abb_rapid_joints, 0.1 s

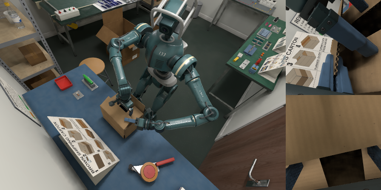R joints 103 -13 -111 60 -67 77 64, 469 123 195, 0 0 -100, 8 -100 0, 109. L joints 52 71 -71 104 -20 23 -158, 512 202 214, 53 -82 -23, -46 -4 -89, 3. Torso joints 429. Base. Camera 740 477 1019, -44 -36 -82, -75 65 11
T_ROB_R: MoveAbsJ [102.9,-12.7,-110.6,60.3,-66.7,76.6,63.5], vmax, fine, tool0;
T_ROB_R: g_MoveTo 109.5;
T_ROB_L: MoveAbsJ [52.3,70.7,-71.0,104.3,-19.6,23.2,-157.6], vmax, fine, tool0;
T_ROB_L: g_MoveTo 3.0;
Set_torso [429.5];
Set_base [0.0,0.0,0.0];

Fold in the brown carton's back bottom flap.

T_ROB_R: MoveAbsJ [105.0,-12.4,-109.4,60.5,-66.0,78.4,63.1], vmax, fine, tool0;
T_ROB_L: MoveAbsJ [50.0,70.6,-69.1,104.2,-18.3,23.5,-161.5], vmax, fine, tool0;
T_ROB_L: g_MoveTo 0.0;
Set_base [0.0,0.1,0.0];
